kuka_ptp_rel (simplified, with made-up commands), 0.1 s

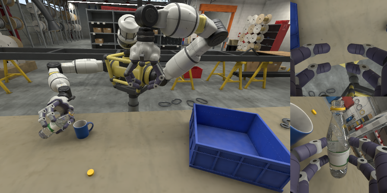R joints 93 37 -101 111 1 -24 123, 827 58 121, 63 76 -17, 50 -23 83, 51, tips 29 -39 234, 29 38 234, -29 39 234, -29 -41 235. L joints -5 136 31 106 -40 94 -32, 498 456 349, 0 0 -100, 41 -91 0, 42, tips 29 34 211, 29 -34 211, -29 -34 211, -29 34 211. Torso joints 436. Camera 1066 813 631, -76 -47 -45, -54 84 3

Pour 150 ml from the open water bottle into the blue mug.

R: PTP_REL {A1 -0.54, A2 -0.31, A3 -0.58, A4 -0.28, A5 -1.99, A6 -0.49, A7 -1.71}
R: GRIP(36.6)
L: PTP_REL {A1 -0.23, A2 -0.30, A3 -0.16, A4 0.65, A5 -0.35, A6 -0.55, A7 0.25}
L: GRIP(41.4)
SET_torso({t1 6.6})
